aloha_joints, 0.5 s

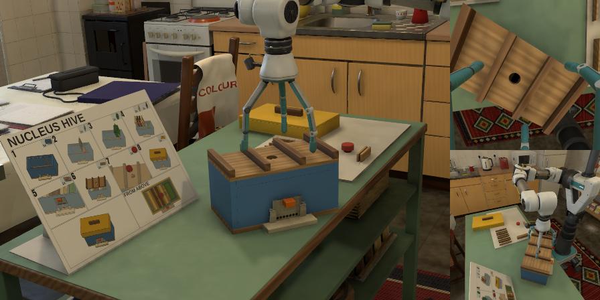R joints 107 1 -97 80 -79 86 29, 476 175 169, 1 -1 -100, -66 -75 0, 158, tips 0 -87 199, 73 42 200, -74 42 200. Torso joints 279. Base. Camera -80 1395 631, 47 -82 -34, -87 -48 -5
[1.861, 0.016, -1.685, 1.391, -1.372, 1.505, 0.513, 0.90, 0.000, -0.087, 0.199, 0.073, 0.042, 0.200, -0.074, 0.042, 0.200, 0.279, 0.000, 0.000, 0.000]

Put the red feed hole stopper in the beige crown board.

[1.858, 0.299, -1.679, 1.664, -1.399, 1.514, 0.360, 0.65, 0.000, -0.063, 0.199, 0.054, 0.032, 0.200, -0.054, 0.030, 0.200, 0.279, 0.000, 0.000, 0.000]
